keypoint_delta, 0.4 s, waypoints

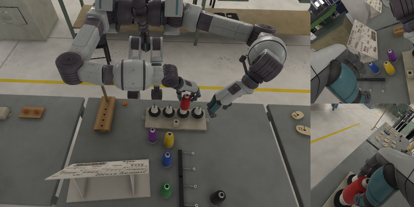R 180 893 677, 0 100 1, 99 0 13, 40, tips 21 27 153, 34 86 155, 8 88 155. L 285 722 486, 0 100 0, 89 0 45, 46, tips 21 -25 153, 34 -91 155, 9 -92 154. Base. Camera 1850, 0 81 58, 100 0 0

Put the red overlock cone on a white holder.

R500538501514500501485500497t501512498i499495499m500493498 L500500500t500500500m500500500 B501500500
